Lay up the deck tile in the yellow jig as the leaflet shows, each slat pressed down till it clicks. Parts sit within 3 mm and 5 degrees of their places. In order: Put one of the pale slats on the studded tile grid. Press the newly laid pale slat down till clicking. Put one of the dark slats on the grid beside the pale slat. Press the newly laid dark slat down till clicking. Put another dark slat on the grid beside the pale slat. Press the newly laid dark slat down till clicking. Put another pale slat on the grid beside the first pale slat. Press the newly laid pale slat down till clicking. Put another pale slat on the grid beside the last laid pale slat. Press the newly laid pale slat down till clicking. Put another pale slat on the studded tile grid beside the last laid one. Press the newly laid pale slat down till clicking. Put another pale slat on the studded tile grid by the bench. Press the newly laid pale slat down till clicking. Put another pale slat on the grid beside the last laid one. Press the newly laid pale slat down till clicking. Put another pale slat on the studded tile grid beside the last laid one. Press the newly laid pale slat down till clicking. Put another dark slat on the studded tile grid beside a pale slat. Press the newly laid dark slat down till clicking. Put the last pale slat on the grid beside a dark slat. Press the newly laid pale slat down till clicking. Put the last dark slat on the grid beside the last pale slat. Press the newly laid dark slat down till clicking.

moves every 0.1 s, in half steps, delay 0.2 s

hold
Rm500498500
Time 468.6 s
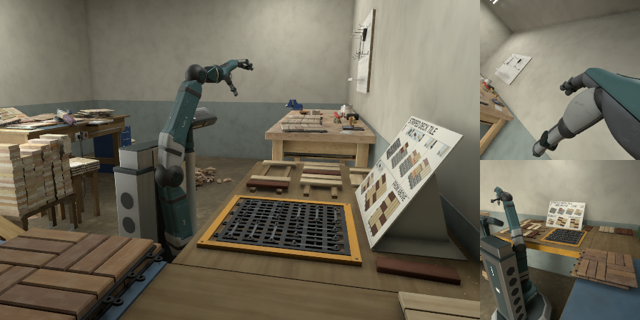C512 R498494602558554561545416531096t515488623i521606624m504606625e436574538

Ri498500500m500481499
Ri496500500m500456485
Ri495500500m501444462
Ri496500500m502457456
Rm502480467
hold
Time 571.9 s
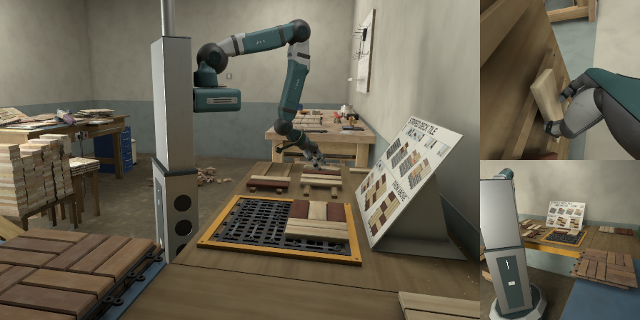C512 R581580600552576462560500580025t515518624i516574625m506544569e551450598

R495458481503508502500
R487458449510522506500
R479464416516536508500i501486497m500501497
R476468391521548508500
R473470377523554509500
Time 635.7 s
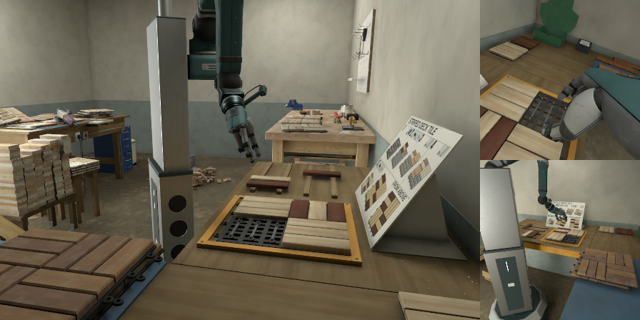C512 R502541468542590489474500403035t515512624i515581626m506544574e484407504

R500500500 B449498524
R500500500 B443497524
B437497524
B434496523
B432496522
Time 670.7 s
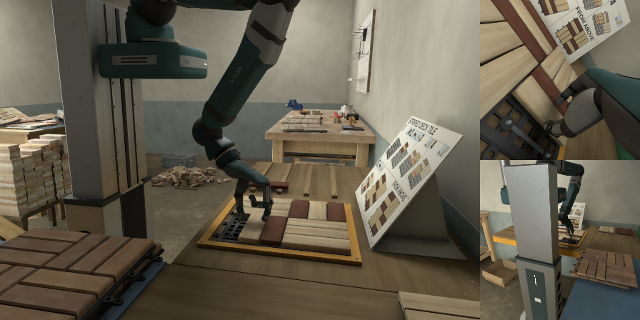C512 R505574448498597476597496476019t515522624i515569626m506544574e516446440

Rt500503500i500497500
Rt500503499i500496499
Rt501508498i501493498m500500498
R504498505502498504500t500501500i500498500m499500500
R514498516510496511500t500504499i500495499m500500499
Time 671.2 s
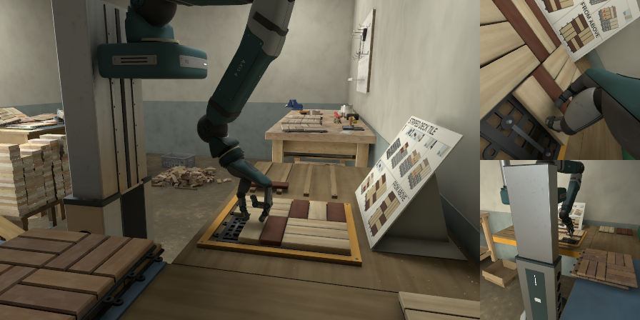C512 R505574448495597478597500476009t515529624i515563625m506544574e516445441

R522498530516496517500t500498501i500502501m500500501
R528496538520494522500t500498501i500504501m500500501
R530494540519494523500i499505501
R526496535515496521500
R517502525509498515500
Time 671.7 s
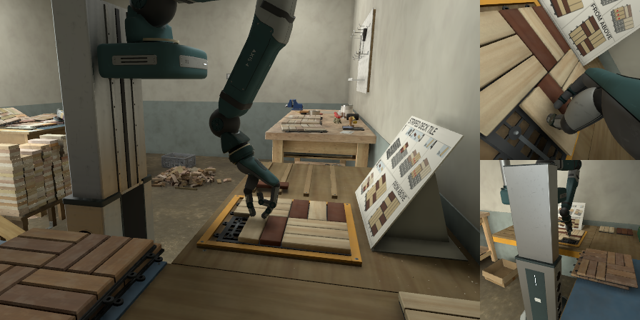C512 R510574455482598489597516481007t515530624i516562625m506544574e520433450

R509512512505498508500
R501516506
R495508504
R493502503
R491502504
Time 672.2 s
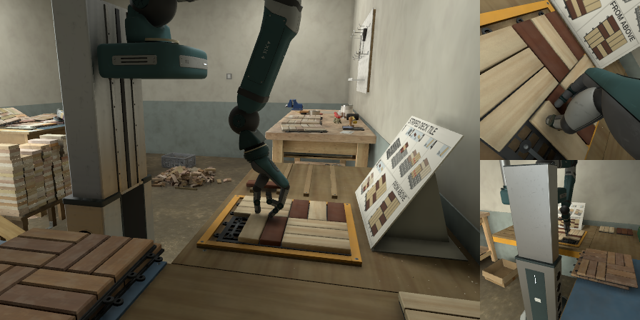C512 R512575459473596495595526484009t515529624i515563625m506544574e521432454

R490496501i500501500
R494488499500500500500
R495486490497502493500
R488492478492502486500
R481500467487504480500
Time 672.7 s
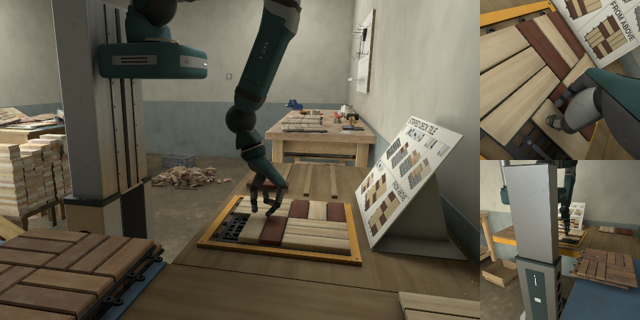C512 R511574459474596494596525484010t515529624i515564625m506544574e520432453

R479504459483506475500
R478504460483506478500
R481502467484504483500
R488502478488504488500
R495502490494502494500
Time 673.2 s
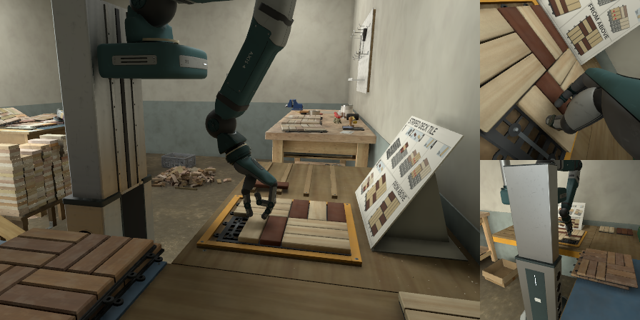C512 R506574450491598482597504477010t515529624i515564625m506544574e517442442

hold
hold
hold
R498510499
R498520499
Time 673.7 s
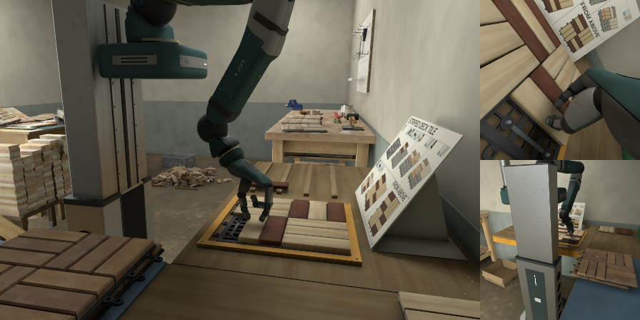C512 R505574448495597478597500476010t515529624i515564625m506544574e516444441

R500520500
R500518500
R500522500
R502524501t500501500
R503524499t501505499i501495499m500500499
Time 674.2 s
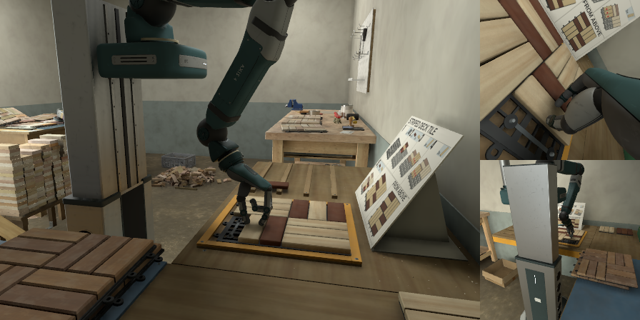C512 R505577448495597478597500476009t515529624i515565625m506544574e516447440

Rt501508498i501492498m500500498
R503514499t501505499i501495499
R500504500t501500500i501500500m500499500
R499492502t501494501i500505501m500500502
R497482501
R499484502
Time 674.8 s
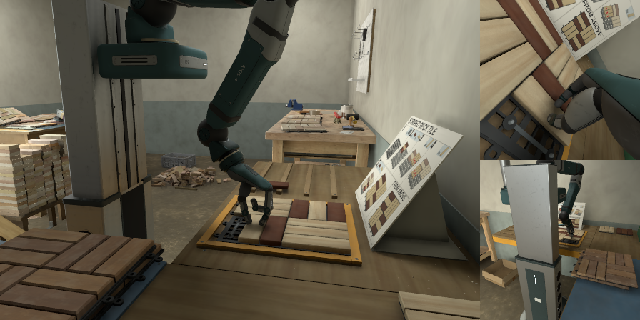C512 R505576447495597478597500476008t515530624i516564625m506543573e516447441

hold
hold
hold
R502496523497488501500t500494500i500506500
R507492546496476500500t500486500i500514500
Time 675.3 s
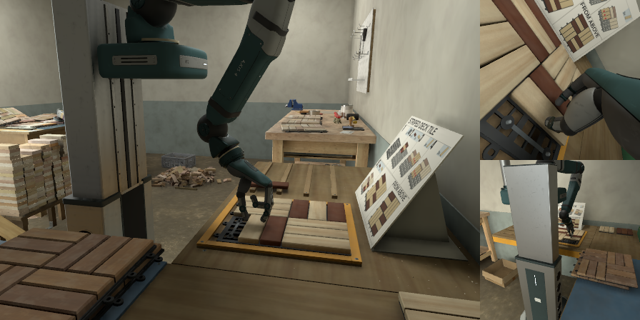C512 R505574448495597478597500476015t515526624i515568626m506544575e516445441

R509490569491464499500
R510488586489454498500
R510490598489448498500
R510492605489444495500
R511496608490440494500
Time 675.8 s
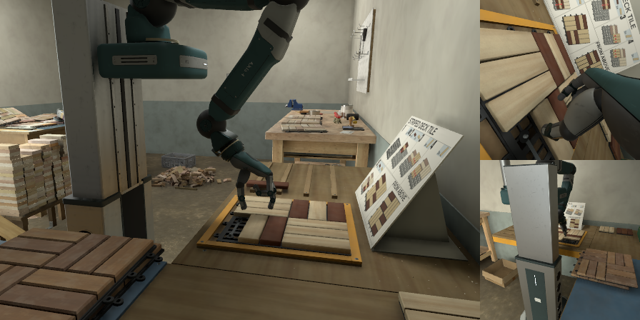C512 R508571466505595470599499513035t515512624i515582626m506544575e525446463

R512498611490440494500
R513500612490440494500
R513500616489440491500
R512502621490440489500
R512504625490442489500
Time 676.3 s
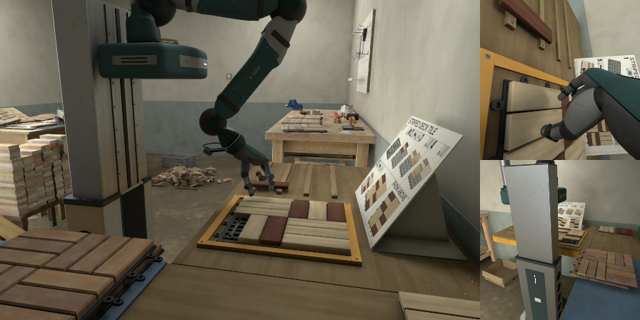C512 R513570495529591469577498564036t515512624i515582625m506544575e526448500

R513508628491444488500
R513512628491448488500
R510514617493454489500
R508514601495464490500
R507514577498474492500
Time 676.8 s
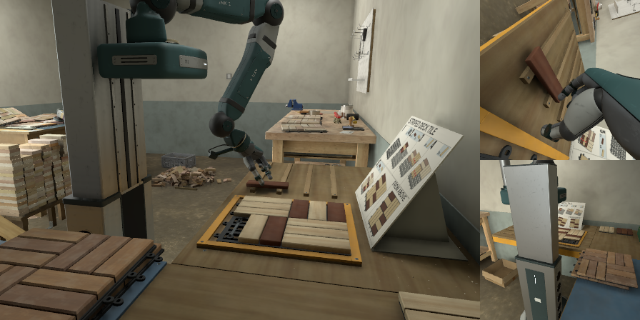C512 R518573528551584481536500593036t515512624i515582625m506544575e514446530

R504510554499482494500
R501506529499490497500
hold
hold
hold
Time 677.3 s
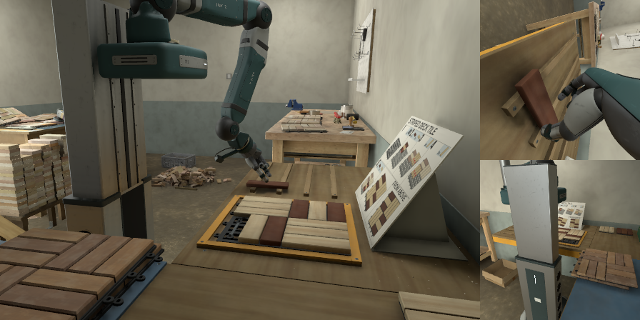C512 R519575541558581487522500598036t515512624i515582625m506544575e509446537

R499512502
R499522502
R500524500
R500520500
R498512499
hold
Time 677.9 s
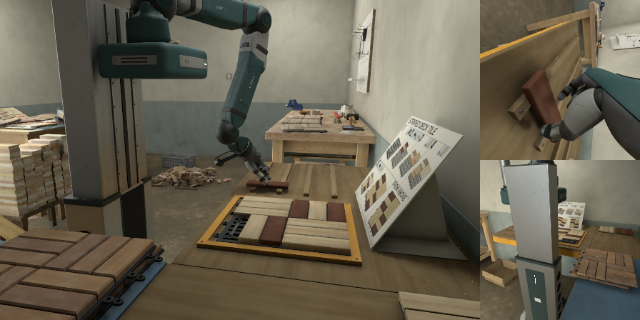C512 R519579541558581487522500598036t515512624i515582625m506544575e508451537

R500500500
Rt500506500i500495500
hold
Rt500506500i500495500
Rt500504500i500495500
Rt500504500i500495500
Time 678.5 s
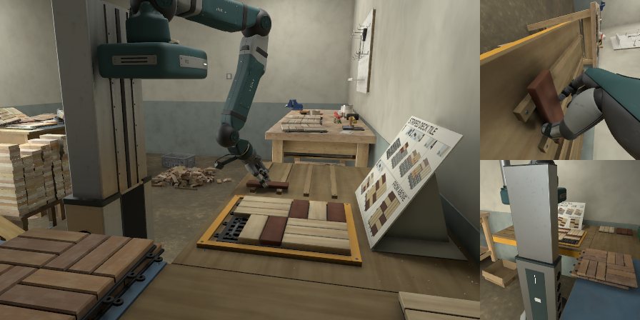C512 R519580541558581487522500598029t515516624i515578626m506544575e508452537

Rt499500500i500499500
Rt500505499i500495499m500500499
Rt501510498i501490498m500500497
Rt501513498i501487498
Rm500500497
Rt500513498i501486498m500500497
Rm500500497
Rm500500497
hold
Rt501514498m500500497
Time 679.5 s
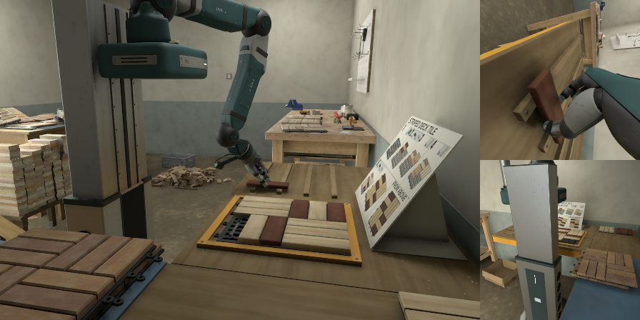C512 R519580541558581487522500598026t515518624i515574626m506544568e508452537

R499488497
R499468494502502501500
R492458474503508502500m500500497
R484462443505516503500
R478470414510526504500
R472476393511534505500m500501498
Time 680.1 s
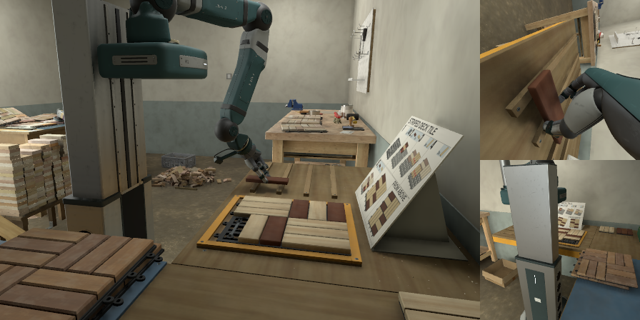C512 R518573537556582486526499596025t515518624i515574626m506544565e511446535

R469480382511540505500
R469484380511546505500
R470488378512552503500
R469492380512554500500
R470494385512556500500
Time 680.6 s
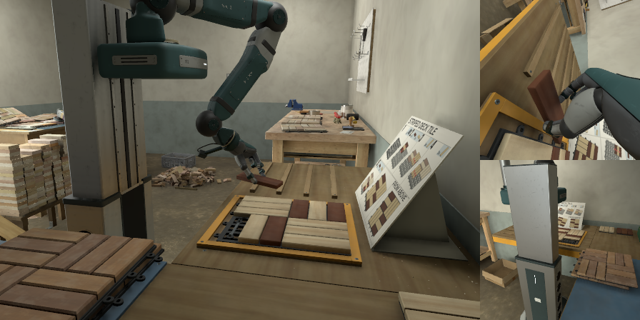C512 R509567508545586476559491580026t515519624i515574626m506545562e522454512

R472494389510558499500
R474496394510560499500
R472498400510560499500
R475500404509558496500
R473502406508558495500
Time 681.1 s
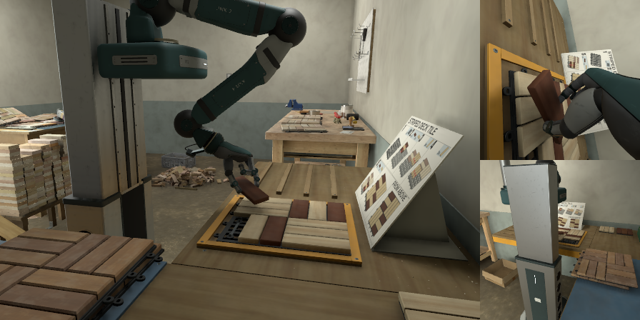C512 R500566478529589466592484536026t515518624i515574626m506545562e525463474

R476504413507554497500
R480506422505548496500
R482510437503538495500
R485512456502526497500
R492510474501516498500
